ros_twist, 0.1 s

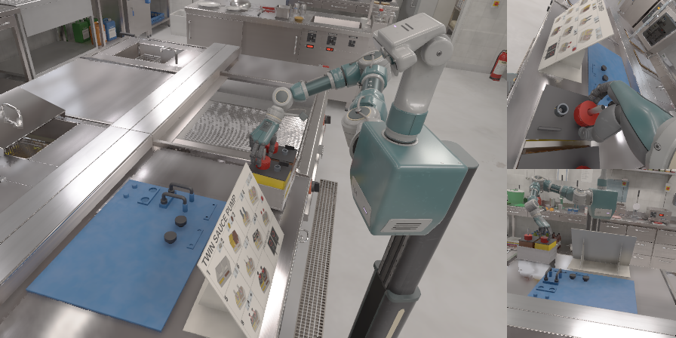R 275 -421 173, -1 0 -100, 69 73 0, 61, tips 15 8 124, 24 84 125, 6 84 125, -10 40 66, -21 39 60. Base. Camera 475 683 892, -12 -82 -57, -99 9 8

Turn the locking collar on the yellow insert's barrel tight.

twist: {linear: {x: 0.009, y: -0.001, z: 0.000}, angular: {x: 0.01, y: -0.01, z: 1.98}}
gripper: {position: 0.061}
thumb: {thumb_x: 0.000, thumb_y: 0.000, thumb_z: 0.000}
index: {index_x: 0.000, index_y: 0.000, index_z: 0.000}
middle: {middle_x: 0.000, middle_y: 0.000, middle_z: 0.000}
ring: {ring_x: 0.000, ring_y: 0.000, ring_z: 0.000}
little: {little_x: 0.000, little_y: 0.000, little_z: 0.000}
cmd_vel: {linear: {x: 0.000, y: 0.000}, angular: {z: 0.00}}
